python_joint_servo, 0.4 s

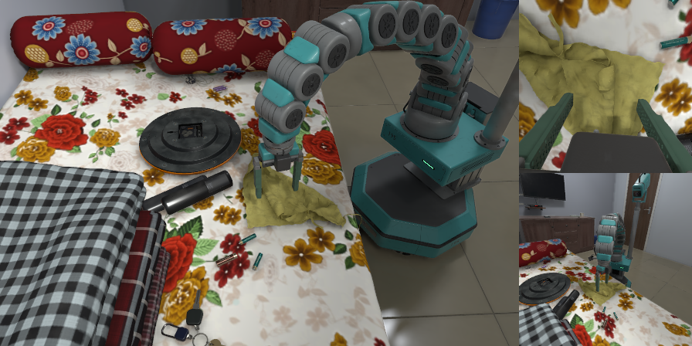R joints -27 15 13 11 -19 29 -67, 679 85 65, 0 0 -100, 97 -25 0, 80. Torso joints 211. Camera 1035 641 771, -34 -62 -70, -87 49 -1
arm.servo_j([-0.464, 0.254, 0.227, 0.198, -0.324, 0.511, -1.171])
arm.gripper.move(0.080)
torso.move(0.211)

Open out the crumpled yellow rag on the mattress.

arm.servo_j([-0.471, 0.270, 0.227, 0.204, -0.306, 0.491, -1.245])
arm.gripper.move(0.049)
